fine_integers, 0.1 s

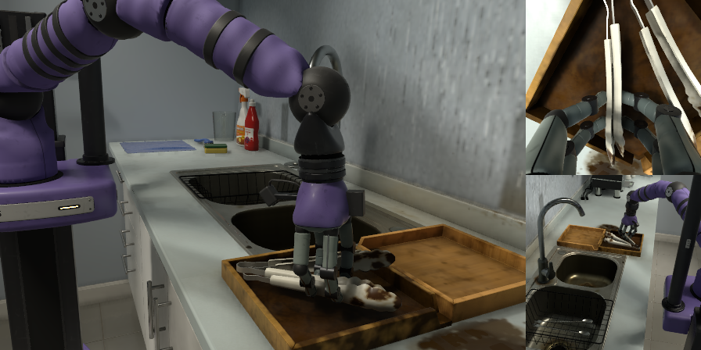R 596 412 861, 8 6 -99, -63 77 0, 11, tips 18 -13 146, 18 14 146, -18 16 146, -18 -15 146. Camera 1023 120 1132, -89 40 -23, 41 91 2
59598,41159,86072,-10251,28688,530,1052,1843,-1280,14581,1842,1372,14589,-1842,1556,14598,-1842,-1547,14621

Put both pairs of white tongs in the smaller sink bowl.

59617,41169,89032,-10250,28689,520,0,1842,959,13388,1842,-1872,12726,-1842,-1845,12692,-1842,1919,12670
